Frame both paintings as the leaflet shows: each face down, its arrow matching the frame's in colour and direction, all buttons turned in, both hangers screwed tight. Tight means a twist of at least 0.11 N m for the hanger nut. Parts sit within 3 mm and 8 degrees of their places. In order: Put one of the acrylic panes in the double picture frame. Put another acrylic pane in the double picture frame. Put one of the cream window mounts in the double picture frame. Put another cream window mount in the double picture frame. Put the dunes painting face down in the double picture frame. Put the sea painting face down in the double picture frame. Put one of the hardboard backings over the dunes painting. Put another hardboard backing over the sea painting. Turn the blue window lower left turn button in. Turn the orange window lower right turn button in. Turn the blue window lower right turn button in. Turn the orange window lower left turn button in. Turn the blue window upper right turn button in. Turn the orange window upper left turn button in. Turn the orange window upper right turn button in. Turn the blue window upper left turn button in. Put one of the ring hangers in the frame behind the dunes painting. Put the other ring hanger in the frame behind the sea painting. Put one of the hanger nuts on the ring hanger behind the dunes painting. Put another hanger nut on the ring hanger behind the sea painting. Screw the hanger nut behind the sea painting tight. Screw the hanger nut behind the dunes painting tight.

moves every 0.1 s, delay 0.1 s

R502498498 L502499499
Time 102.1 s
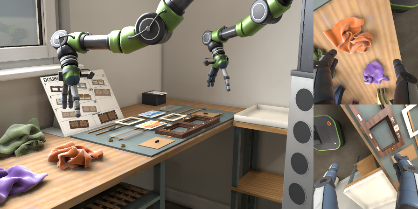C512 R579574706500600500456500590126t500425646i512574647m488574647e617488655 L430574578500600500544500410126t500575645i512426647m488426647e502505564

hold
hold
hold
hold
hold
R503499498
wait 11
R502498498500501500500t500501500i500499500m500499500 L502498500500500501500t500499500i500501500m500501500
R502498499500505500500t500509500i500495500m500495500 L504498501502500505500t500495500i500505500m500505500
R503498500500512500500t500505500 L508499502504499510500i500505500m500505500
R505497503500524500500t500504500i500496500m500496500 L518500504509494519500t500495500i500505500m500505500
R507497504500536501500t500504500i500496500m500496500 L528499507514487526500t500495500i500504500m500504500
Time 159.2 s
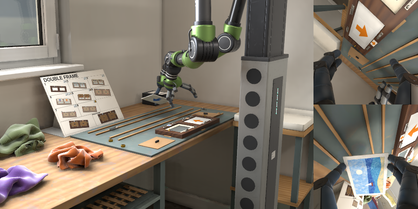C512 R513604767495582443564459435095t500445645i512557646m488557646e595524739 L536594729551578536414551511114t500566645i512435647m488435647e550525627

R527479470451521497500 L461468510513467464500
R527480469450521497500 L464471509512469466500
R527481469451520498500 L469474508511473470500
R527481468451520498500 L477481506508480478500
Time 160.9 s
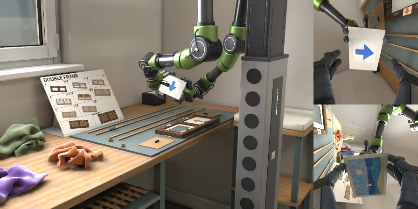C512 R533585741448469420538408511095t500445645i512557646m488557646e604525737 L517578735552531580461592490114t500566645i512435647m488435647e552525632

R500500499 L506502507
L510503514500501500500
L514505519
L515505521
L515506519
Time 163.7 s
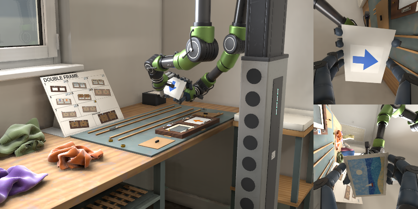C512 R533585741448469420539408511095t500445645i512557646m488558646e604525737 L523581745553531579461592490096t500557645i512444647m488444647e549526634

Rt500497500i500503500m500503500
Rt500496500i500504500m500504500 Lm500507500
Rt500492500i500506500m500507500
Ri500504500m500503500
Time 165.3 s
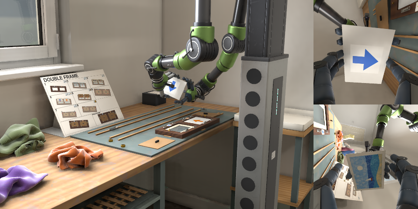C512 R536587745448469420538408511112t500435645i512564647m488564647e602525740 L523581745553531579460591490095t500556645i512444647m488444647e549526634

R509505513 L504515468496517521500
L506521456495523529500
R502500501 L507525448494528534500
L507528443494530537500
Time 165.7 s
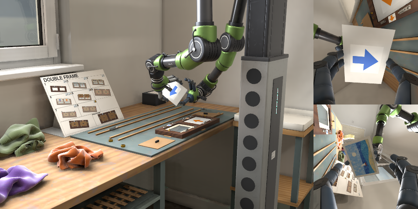C512 R539589750448469420539408511112t500435645i512564647m488564647e600524747 L524587735558547566439579496095t500556645i512444647m488444647e551525631

L508529442494531538500
L508529442493532539500
L508529443493532539500
L509529442493532539500
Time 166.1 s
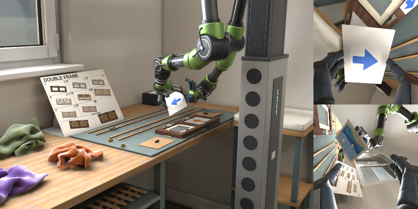C512 R539589750448469420539408511112t500435645i512564647m488564647e600524747 L527597716551575543414548518095t500556645i512444647m488444647e558523621

L509530442494531538500
L509530445494529536500
L509529452495526531500
L507526464497520524500
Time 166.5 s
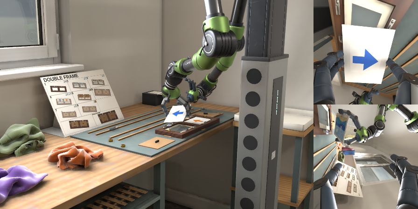C512 R539589750448469420539408511112t500435645i512564647m488564647e600524747 L529607697526594523412514546095t500556646i512444647m488444647e561519606

L504521478498513515500
L502515489
hold
hold
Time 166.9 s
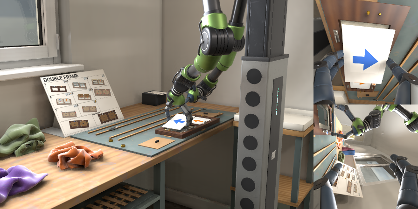C512 R539589750448469420538408510112t500435645i512564647m488564647e600524747 L530614690513598518418500558095t500556646i512444647m488444647e557516598

hold
hold
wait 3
L503498497501500500500
L506497494502499500500t500492501i500506500
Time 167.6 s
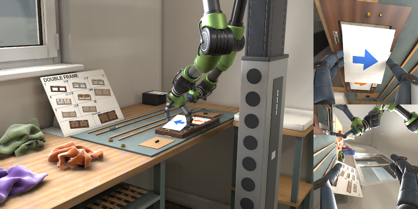C512 R539589750448469420538408511112t500435645i512564647m488564647e600524747 L530614690513598517419500558095t500556646i512444647m488444647e557516598

L506498493m500506501
L504500495
L502502497
L501504499t500493501
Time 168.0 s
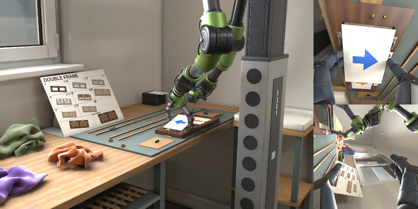C512 R539589750448469420539408511112t500435645i512564647m488564647e600524747 L531614688513597519418499557095t500556646i512444647m488444647e557515596

L501505499
L501505500
L501504500i500505501
L500503499
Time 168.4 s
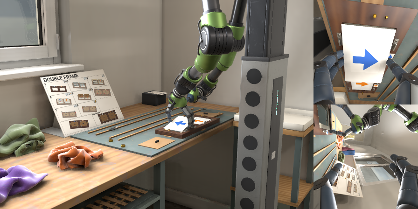C512 R539589750448469420538408511112t500435645i512564647m488564647e600524747 L531615688513597519418499557096t500557646i512444646m488444647e556515596

hold
L499501497
hold
L499500497t500495500i500504500m500504500
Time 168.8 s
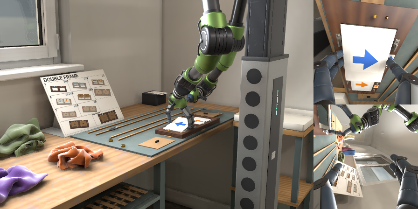C512 R539589750448469420538408511112t500435645i512564647m488564647e600524747 L531616688513597519418499557096t500557646i512444647m488444647e557516597

Lt500498500i500501500m500501500
Lt500501500i500499500m500499500
Lt500502500i500498500m500498500
Lt500504500i500497500m500497500
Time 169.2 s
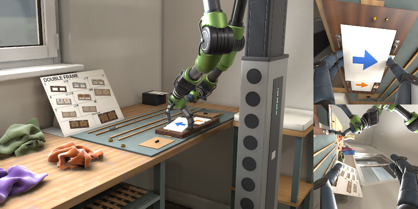C512 R539589750448469420539408511112t500435645i512564647m488564647e600524747 L531616688513597519418500557097t500557645i512443646m488443647e557515597

Lt500504500i500496500m500496500
Lt500506500i500493500m500495500
hold
Li500497500
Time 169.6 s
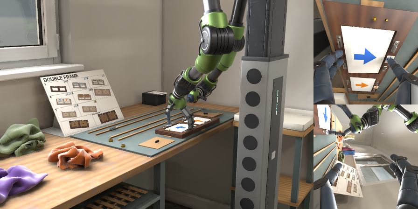C512 R539589750448469420538408511112t500435645i512564647m488564647e600524747 L531616687513597519418499557106t500562645i512438647m488439647e557515597

hold
Lm500499500
hold
L500499499499500501500
L501495500498500502500
L501490500496500503500
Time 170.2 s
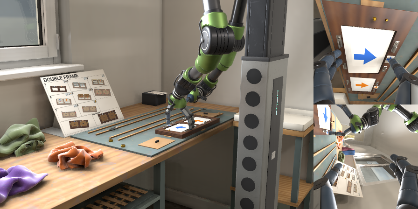C512 R539589750448469420538408511112t500435645i512564647m488564647e600524747 L531616687513597519418499557112t500565645i512436647m488436647e557515597

L501486501491500506500
L502485502486501509500
L502487503486501509500
L502489502488500508500
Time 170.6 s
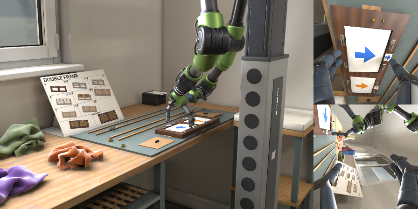C512 R539589750448469420539408511112t500435645i512564647m488564647e600524747 L531613687507599511418500558112t500565645i512436647m488436647e552516596

L501493500492500505500
L501496500
hold
hold
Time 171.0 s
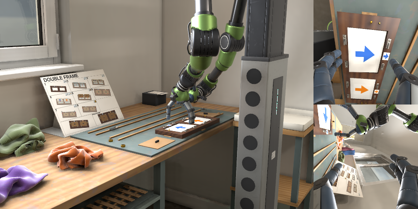C512 R539589750448469420538408511112t500435645i512564647m488564647e600524747 L531610688500600500418500558112t500565645i512436647m488436647e547517599

hold
hold
hold
L508499495499500499500
L517497488498500497500
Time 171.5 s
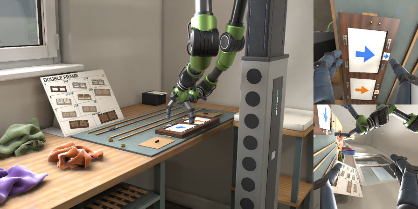C512 R539589750448469420538408511112t500435645i512564647m488564647e600524747 L531610688500600500419500558112t500565645i512436647m488436647e547518600

L534496477496500495500
L548496467495500492500
L556499462494500491500
L554501462494500491500
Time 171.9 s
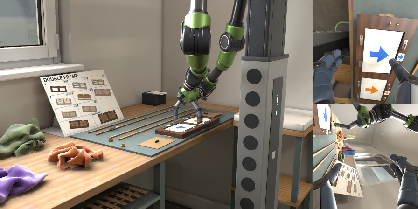C512 R539589750448469420539408511112t500435645i512564647m488564647e600524747 L542609681506600496419507558112t500565645i512436647m488436647e539516597

L543504470494500493500
L530504479496500495500
L518503488
hold
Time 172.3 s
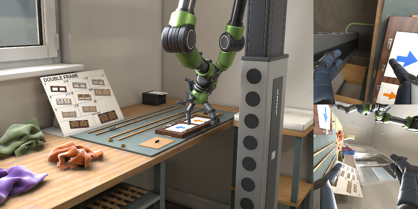C512 R539589750448469420538408511112t500435645i512564647m488564647e600524747 L555610672513599491419515557112t500565645i512436647m488436647e524514599

L504501497499500499500
hold
hold
hold
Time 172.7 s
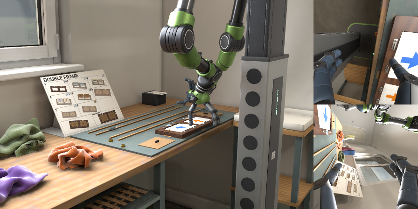C512 R539589750448469420538408511112t500435645i512564647m488564647e600524747 L556611671514599490420517557112t500565645i512436647m488436647e522515600

L501503500
L501507500
L501510500
L500511500
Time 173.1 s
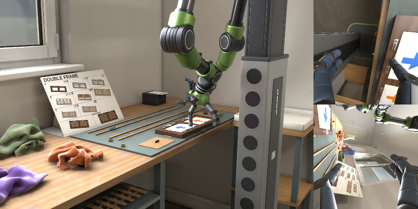C512 R539589750448469420538408511112t500435645i512564647m488564647e600524747 L556612671514599490420517557112t500565645i512436647m488436647e522515601

L499508501
L498505501
L498502501
L498500502
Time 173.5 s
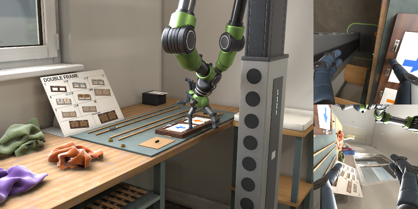C512 R539589750448469420538408511112t500435645i512564647m488564647e600524747 L556614671514599490420517557112t500565645i512436647m488436647e524515601

hold
L499500501
L499500501
L500499500
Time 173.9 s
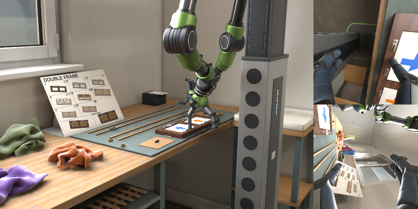C512 R539589750448469420538408511112t500435645i512564647m488564647e600524747 L555615671514599490420517557112t500565645i512436647m488436647e525515601

L503492498
L505485496
L505486496
hold
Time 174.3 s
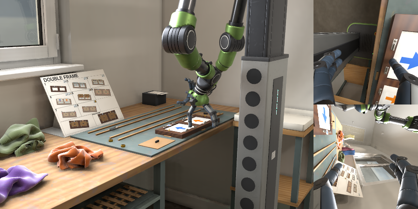C512 R539589750448469420538408511112t500435645i512564647m488564647e600524747 L556612671514599490420517557112t500565645i512436647m488436647e524515600

hold
hold
hold
L495495503
L487491509501500502500
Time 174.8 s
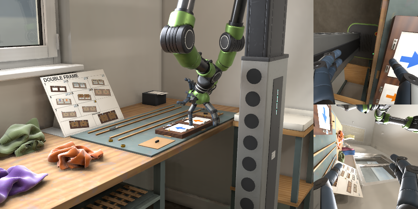C512 R539589750448469420538408511112t500435645i512564647m488564647e600524747 L556611671514599490420517557112t500565645i512436647m488436647e522515600

L470491520504500505500
L454495531506500508500
L445501537507500509500
L444504537507500510500
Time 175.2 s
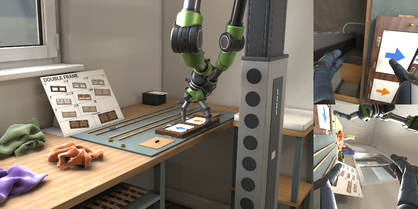C512 R539589750448469420538408511112t500435645i512564647m488564647e600524747 L546608678509599494419511558112t500565645i512436647m488436647e531515596

L455505529506500508500
L467504520504500507500
L481503511
hold
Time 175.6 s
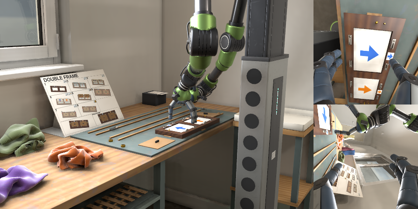C512 R539589750448469420539408511112t500435645i512564647m488564647e600524747 L532610687502600499419502558112t500565645i512436647m488436647e545517599

hold
hold
hold
hold
hold
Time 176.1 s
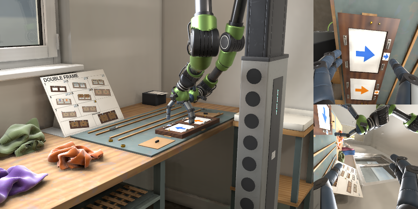C512 R539589750448469420538408511112t500435645i512564647m488564647e600524747 L531610688500600500419500558112t500565645i512436647m488436647e547518600

R503501501504501497500 L499499497500495500500
R507503503508501493500 L497499494500488500500
R514507507516502485500 L493498487500475500500
R520510510523503479500 L490498480500462500500
R525513512529503473500 L486497474500449500500
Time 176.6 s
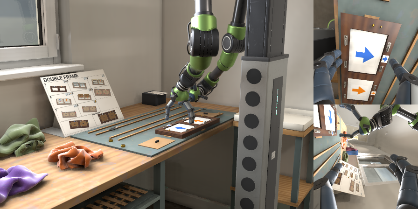C512 R541590751446479419532405503112t500435645i512564647m488564647e604525741 L530610686500600500413500549112t500565645i512436647m488436647e547518600

R528514514532504470500 L484497470500441501500
R529515515535504468500 L482497468500436501500
R529516515535504467500 L481498468499434501500
R528516515536504466500 L481499467499433500500
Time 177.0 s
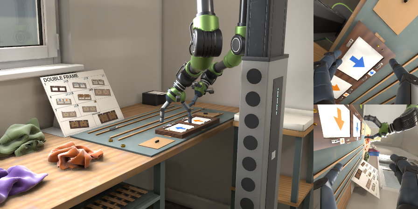C512 R549596755443524421501404470112t500435645i512564647m488564647e612526724 L525609677501600501400501491112t500565645i512436647m488436647e549518600

R528517515536504466500 L481500467499433500500
R528517515536504467500 L481501466499433500500
R527517515536504467500 L481501467498433500500
R527518515536503467500 L481502467498433500500
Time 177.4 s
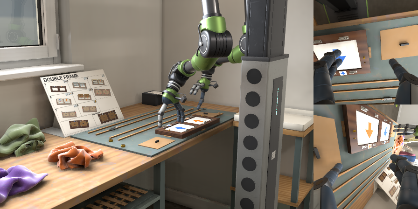C512 R558603760458570442467429438112t500435645i512564647m488564647e620524713 L519609667500600501432501426112t500565645i512436647m488436647e558519605

R526518514536503468500 L481503467498433500500
R523517513533503471500 L480504467499433500500
R519515512529503475500 L480504468499433500500
R513512510522502481500 L482505469499437500500
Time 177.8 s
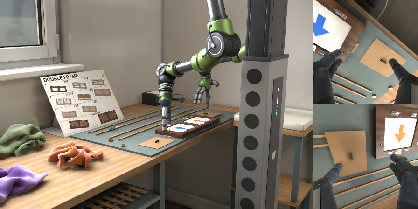C512 R567609765487596475446472421112t500435645i512564647m488564647e628523714 L512610657500600501500501400112t500565645i512436647m488436647e567521616

R509509507515501487500 L483505471499442500500
R505506503 L485506474499449500500
L487505477500457501500
L491505483500468500500
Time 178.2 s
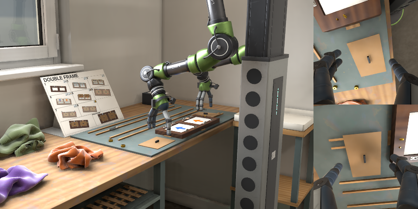C512 R571613768504600495442498419112t500435645i512564647m488564647e629523718 L506612647500600500562500422112t500565645i512436647m488436647e568523628

R501500500 L495504489500479500500
L498503494499488499500
hold
hold
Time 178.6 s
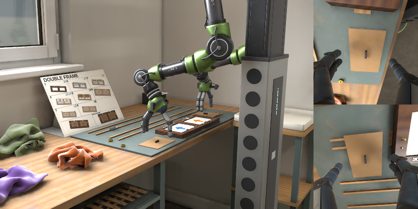C512 R572613768505600496442500419112t500435645i512564647m488564647e628524719 L504613643500600500582500443112t500565645i512436647m488436647e566524633

L500500499500500500500
hold
hold
hold
R505505497 L500501500t500496500i500504500m500504500
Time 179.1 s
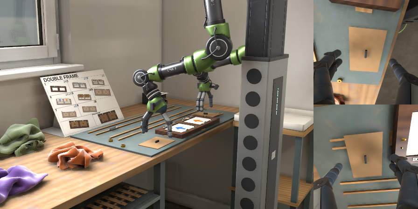C512 R572613768505600496442500419112t500435645i512564647m488564647e628524719 L504614643500600500583500444112t500565645i512436647m488436647e566524634

R510511495 L500503500t500488500i500512500m500512500
R514517493501500499500 L500505500t500488500i500512500
R514520493 L500507499t500490500i500511500m500511500
R510520495 L500508499t500496500i500503500m500503500
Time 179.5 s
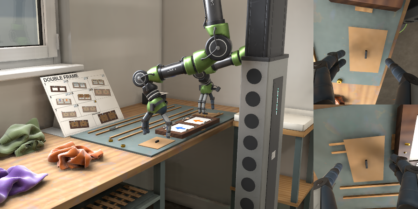C512 R574617767506600496442500419112t500435645i512564647m488564647e629523718 L504615643500600500583500444091t500554645i512446647m488447647e565524634

R506518497t500504500i500496500m500496500 L500509499t500497500i500503500m500502500
R503512499t500505500i500495500m500495500 L501509499t500496500i500503500m500502500
R501506499t500505500 L500509500t500492500i500506500m500506500
Rt500505500i500495500m500495500 L500508500t500498500i500502500m500502500
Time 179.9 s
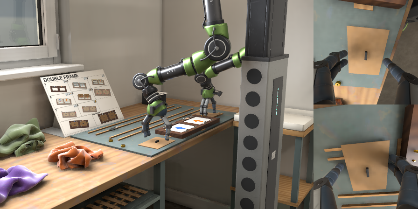C512 R576622766506600497442501419104t500439646i512561647m488561646e629523718 L504618642500600500583500444082t500549645i512451647m488450647e564524634

R500502499t500505500i500495500m500494500 L500508500t500502500i500499500
Rt500505500i500495500 L500507500i500498500m500498500
R500501499t500501500i500499500m500493501 L501507500
Rt500499500m500492501 L501506500
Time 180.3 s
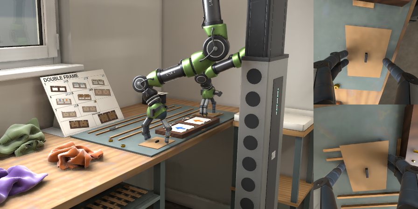C512 R576622765505600496442500419098t500443645i512557647m488560646e629523718 L504620642500600500583500444080t500549646i512451647m488452647e563524634

L501505500
L501504500
Rm500493501
Rm500492501
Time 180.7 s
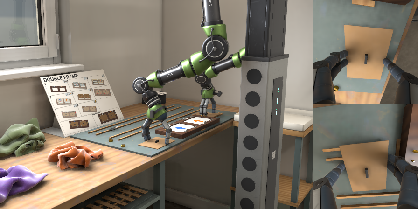C512 R576622765505600496442500419099t500442645i512558646m488558646e629523719 L504622642500600500583500444081t500550645i512451647m488451647e562524634

Lt500496500i500504500m500504500
Rm500497501 Lt500495500i500505500m500505500
Rt500505501i500496501m500494502 Lt500495499i500505499m500505499
Rt500510501i500493501m500491502 Lt500495497i500505497m500505498
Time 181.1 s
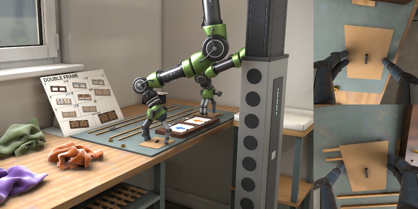C512 R576622765505600496442500419098t500442645i512558646m488558646e629523719 L504622643500600500583500444077t500547645i512453646m488453646e562524634

Rt500513501i500490501m500488502 Lt500497500i500503500m500502500
Rm500487501 Lt500492501i500506501m500505501
Ri500490501 Lt500488501i500509502m500508502
Ri500489501 L500502500t500489500m500508501
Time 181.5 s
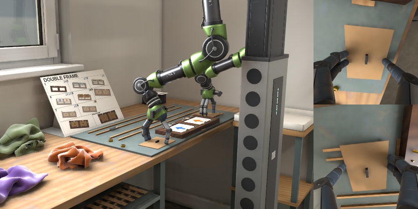C512 R576622765505600496442500419095t500444646i512557647m488557646e629523718 L504622642500600500583500444077t500547645i512453646m488453646e562524634

Rm500487501 L500503500t500488499i500510500m500509500
Lm500510500
L500504500
Lt500487500
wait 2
R501494500 L500500500
R500486499 L500496500
R498474496500496499500 L501489500
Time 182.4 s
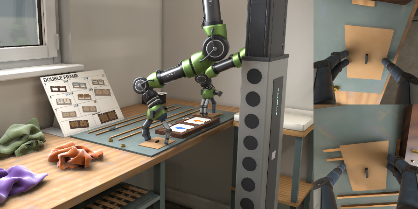C512 R576622765505600496442500419095t500444646i512556647m488556646e629523718 L504622643500600500583500444077t500547645i512453646m488453646e562524634

R496466491500490499500 L501480501500501500500
R492469483500479498500 L506471507500501503500
R488477475500469498500 L512466516501501506500
R485486468500461497500 L524471533502501507500
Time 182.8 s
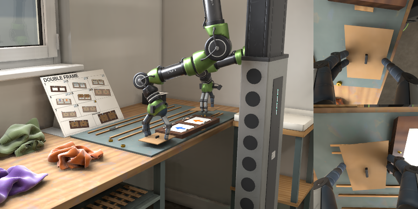C512 R574612762507600498453501412095t500444646i512556647m488556646e634522718 L504616644499600500583501444077t500547645i512453646m488453647e565524633

R482492464500456497500 L533479548502501507500
R481496462500453497500 L540489560502500505500
R480498462500452498500 L543495565
R480500461500452497500 L546500568500499499500
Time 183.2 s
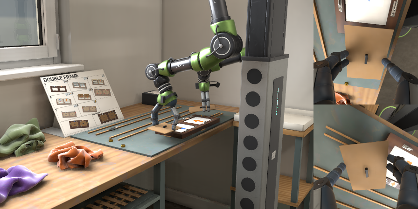C512 R569609751511599503500503400095t500444646i512556647m488556646e641521725 L514609659491600501582508443077t500547645i512453646m488453647e571521623

R480501461500452497500 L545503568498499497500
R480503461499452497500 L542507562496500496500
R481504462499453497500 L536510553494501496500
R484507466499458498500 L525512537495501496500
